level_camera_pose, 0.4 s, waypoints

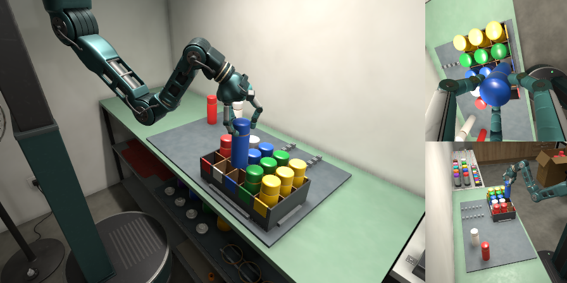R 86 334 635, 24 97 -2, -96 24 10, 48, tips 0 -31 152, 28 16 152, -29 17 152. Base. Camera 632, 0 52 85, 100 0 0
R521584409524597498404524510048t500500500i500500500m500500500 B500500500

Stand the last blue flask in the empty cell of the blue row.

R522603409524597497403524510034t500514495i483490493m518490493
